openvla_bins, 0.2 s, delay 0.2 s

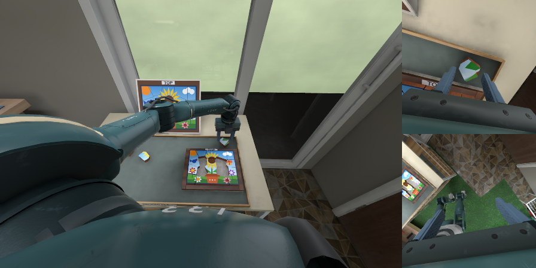R 444 36 86, 0 69 72, 85 38 -37, 110. L 123 22 740, 0 70 72, 100 -3 3, 56. Base. Head 32 46. Camera 1368, 0 -70 -72

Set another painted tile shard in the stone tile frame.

128 128 128 128 128 128 255 128 130 131 128 128 128 129 128 128 128 128 128
